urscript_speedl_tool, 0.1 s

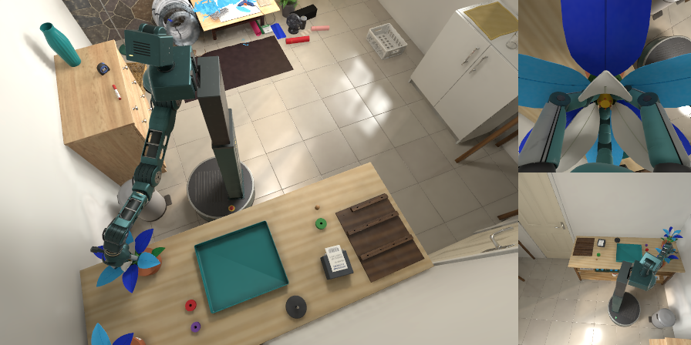R -570 1232 145, 0 100 0, 64 0 77, 19, tips 0 -17 151, 16 9 152, -16 9 152. Base. Camera 1478, -1 92 40, 100 1 0

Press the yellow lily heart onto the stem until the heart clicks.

speedl(in_tool([0.000, 0.000, -0.008, 0.00, 0.00, 0.00]), a=5)
rq_move(214)
set_thumb([0.000, -0.027, -0.003])
set_index([0.017, 0.020, -0.002])
set_middle([-0.017, 0.020, -0.002])
set_base([0.000, 0.000, 0.00])
